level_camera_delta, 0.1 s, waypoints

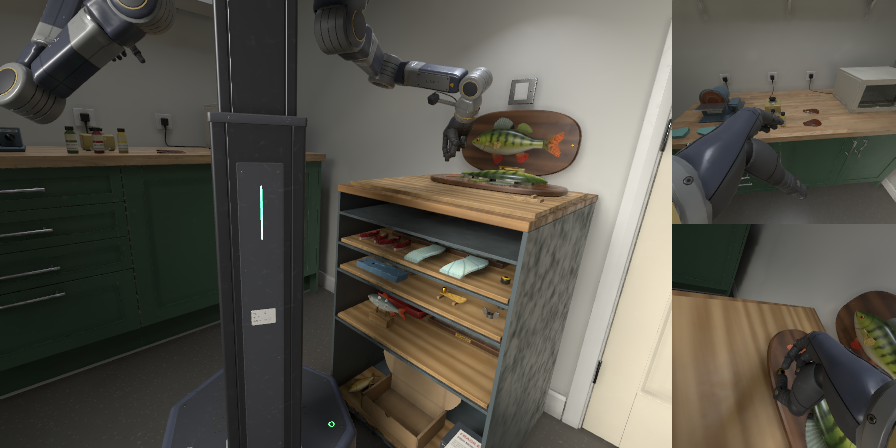R 358 57 1045, 0 100 0, 7 0 100, 2, tips 18 33 107, 19 57 108, 6 45 63, -10 42 56, -22 42 51. L -597 -198 1025, 23 76 60, 80 21 -56, 96, tips 15 12 123, 21 -106 124, 4 -106 125, -13 -107 122, -28 -104 102. Base. Camera 1010, 1 26 97, 100 -4 0

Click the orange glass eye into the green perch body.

R560500480500520500498t500504497i501494497m500500500r500500500l501499501 L499500500500500500500 B500501500
